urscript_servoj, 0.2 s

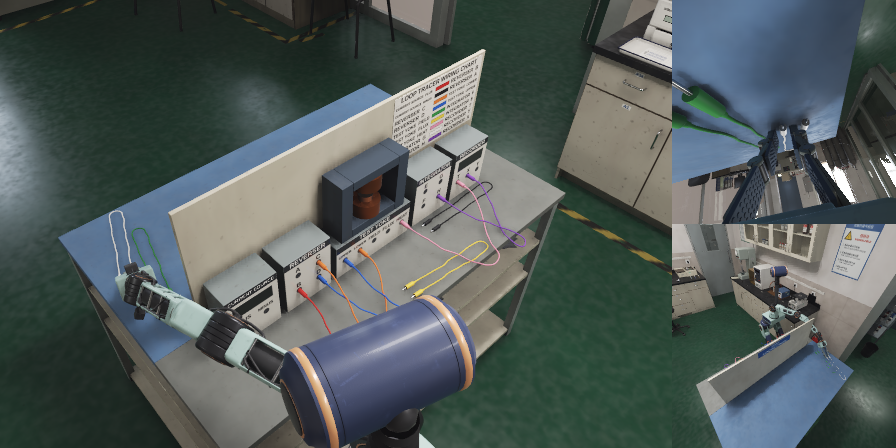R joints -19 81 -24 37 -19 19 55, 921 90 844, 78 -19 -60, 24 97 1, 22. Torso joints 332. Base. Camera -254 390 2096, 52 -49 -70, -68 -73 0
servoj([-0.3395, 1.4126, -0.4233, 0.6515, -0.3375, 0.3305, 0.9643])
rq_move(214)
set_torso([0.332])
set_base([0.000, 0.000, 0.0000])

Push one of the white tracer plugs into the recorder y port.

servoj([-0.3393, 1.4228, -0.4275, 0.6443, -0.3369, 0.3278, 0.9700])
